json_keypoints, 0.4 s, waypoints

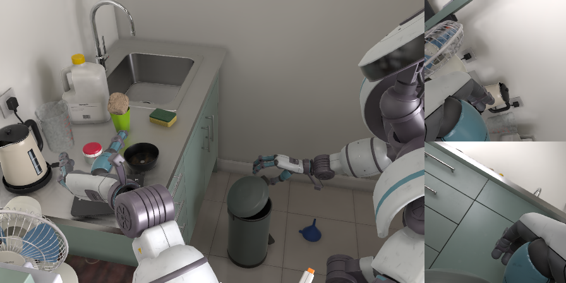R 452 -515 465, 76 9 -64, 64 3 77, 62, tips 19 16 153, 30 98 154, 6 98 154. L 798 106 1040, 34 -94 0, -87 -32 39, 119, tips 21 13 152, 30 -130 154, 6 -130 154. Camera 392 726 1599, 17 -77 -61, -98 -21 0
{"right": {"points": [360.8, -526.6, 542.5, 425.6, -516.7, 434.0, 478.3, -513.9, 496.6], "thumb": [18.9, 15.9, 153.3], "index": [29.7, 98.0, 154.5], "middle": [5.9, 98.5, 154.3]}, "left": {"points": [756.5, 219.1, 1040.4, 737.3, 84.3, 1066.8, 857.8, 128.4, 1013.3], "thumb": [21.4, 13.5, 151.9], "index": [29.9, -129.6, 153.6], "middle": [5.8, -130.1, 154.5]}}

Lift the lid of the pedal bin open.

{"right": {"points": [436.7, -483.8, 618.3, 482.9, -475.9, 501.3, 542.6, -475.6, 550.4], "thumb": [24.3, 20.7, 153.5], "index": [29.7, 98.0, 154.4], "middle": [5.9, 98.5, 154.0]}, "left": {"points": [756.6, 219.4, 1040.4, 737.5, 84.6, 1066.7, 857.9, 128.7, 1013.1]}}
